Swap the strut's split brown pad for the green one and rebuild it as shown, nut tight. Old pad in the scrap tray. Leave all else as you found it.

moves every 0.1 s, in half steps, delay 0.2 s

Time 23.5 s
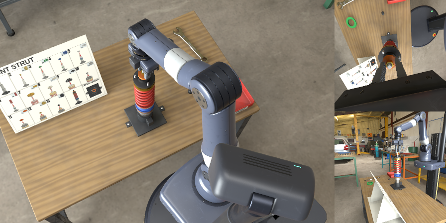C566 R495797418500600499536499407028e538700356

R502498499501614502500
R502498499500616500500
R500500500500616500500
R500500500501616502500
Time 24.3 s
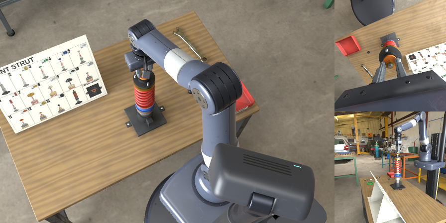C566 R495797417500600500402500481028e539700356

R502498499501616502500
R502498499500616500500
R500500500500616500500
R500500500500616500500
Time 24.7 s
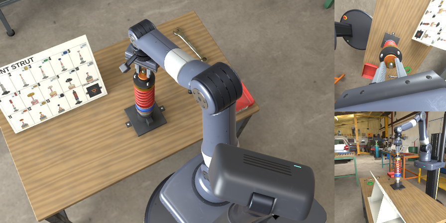C566 R495797417500600500422500562028e539700356

R502500499501616502500
R502498499501608502500
R502498499500568500500
R502498499500522500500
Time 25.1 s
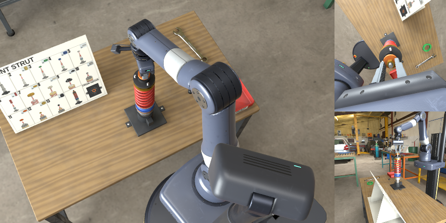C566 R495797417500600500497500600028e539700356

hold
R502500499
R500500500500500500472
hold
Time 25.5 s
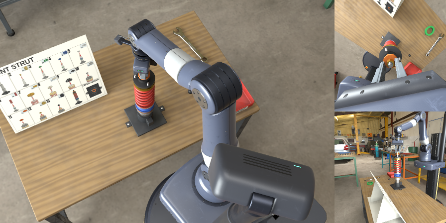C566 R495797417500600500517500599028e539700356

hold
hold
R503500497500492500500
R503500497500452500500
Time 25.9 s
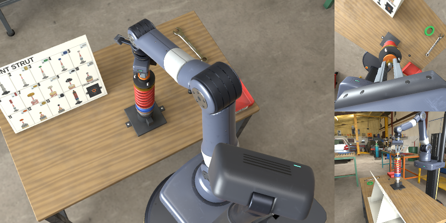C566 R495797418500600500517500599018e539700356

R503498497500408500500
R503498497499386498500
R503498497499384498500
R503498497500382500500
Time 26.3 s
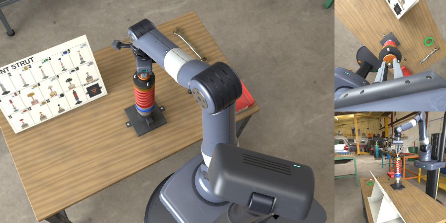C566 R495797418500600500472500596018e539700356

R503498497502382499500
R503498497501384498500
R503498497501382498500
R503498497500382500500
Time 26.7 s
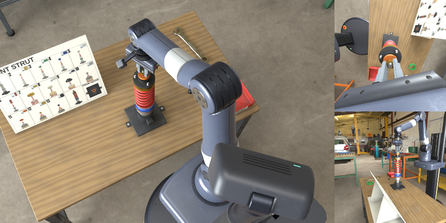C566 R495797418499600500408499540018e539700356

R503498497499384498500
R503498497501382498500
R503498497499384498500
R503498497499382498500
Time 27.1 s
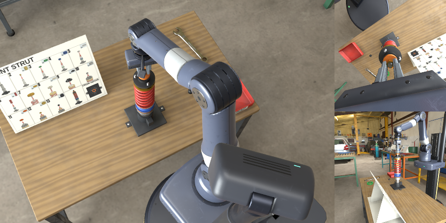C566 R495797418499600500410499456018e539700356

R503498497501382498500
R503498497501384498500
R503498497501382498500
R503498497501382498500
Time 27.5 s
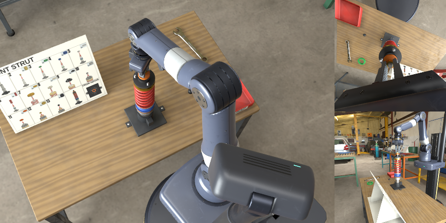C566 R495797418500600500477499403018e539700356

R503498497501384498500
R503498497501382498500
R503498497501382498500
R503498497502380499500
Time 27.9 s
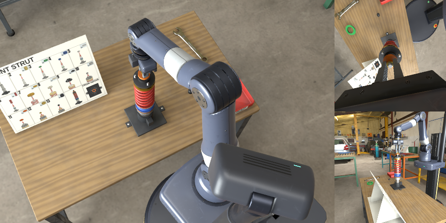C566 R495797418500600500559500419018e539700356

R503498497500384500500
R503498497501382498500
R503498497502390499510
R503498497500430500500
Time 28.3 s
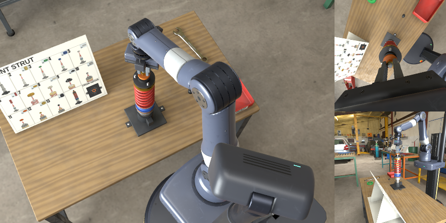C566 R495796418500600500600500504018e539700356

hold
R500500500500496500500
hold
hold
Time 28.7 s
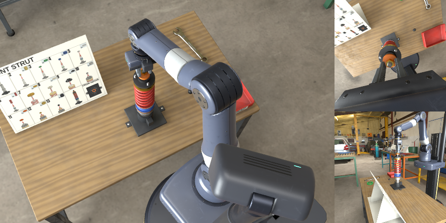C566 R495796417500600500594500535028e539700356

hold
R502500499500548500500
R502500499500598500500
R502498499500616500500
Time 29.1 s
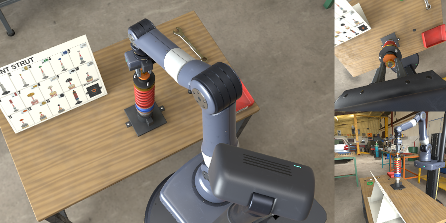C566 R495796417500600500598500522028e539700356

R502498499500614500500
R502500499500616500500
R502500499500616500500
R502498499500616500500
